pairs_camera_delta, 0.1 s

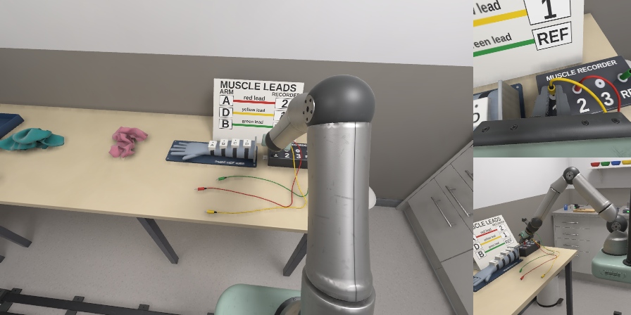R 175 -60 898, 19 -1 98, 96 20 -18, 11. Base. Head 6 47. Camera 717, 0 -68 -73

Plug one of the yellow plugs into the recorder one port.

position x=+0 y=+9 z=+8 rotation rx=+0.3 ry=+0.5 rz=+0.0 grip=-11 | base forward=+0 left=+0 turn_left=+0.0
